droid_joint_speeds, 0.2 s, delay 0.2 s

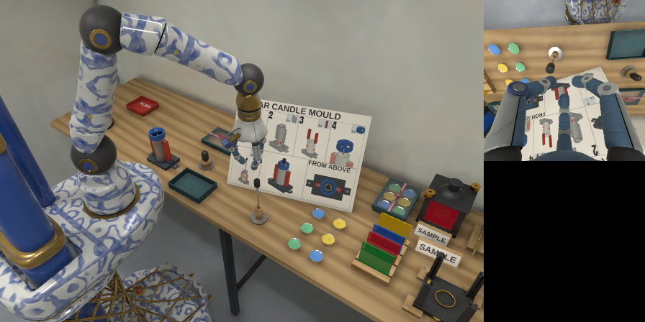R joints 51 15 6 108 -1 58 -103, 345 -294 218, 0 2 -100, 54 84 2, 29, tips 0 -23 146, 19 11 147, -19 11 147. Torso joints 518. Base. Camera -268 -789 885, 58 50 -65, 62 -79 -5

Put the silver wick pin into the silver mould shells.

[0.01, 0.05, -0.01, -0.01, 0.00, -0.04, -0.03, 0.79, 0.000, 0.000, 0.000, 0.000, 0.000, 0.000, 0.000, 0.000, 0.000, 0.000, 0.000, 0.000, 0.00]
